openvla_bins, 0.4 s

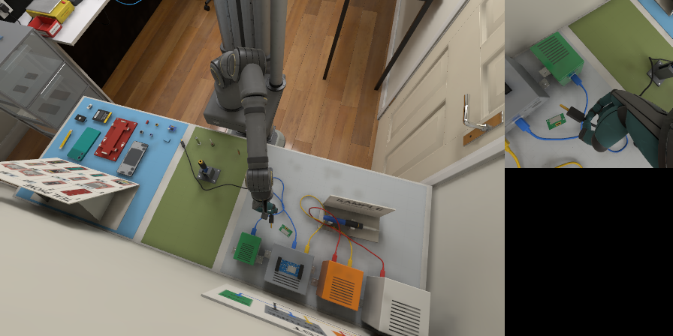R 68 150 799, 67 50 54, -68 14 72, 0, tips 14 33 91, 16 45 91, 6 38 52. Base. Camera 900, -7 -38 -92

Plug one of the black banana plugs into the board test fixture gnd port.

160 148 157 133 153 164 0 128 128 128 128 128 128 128 128 128 128 128 128
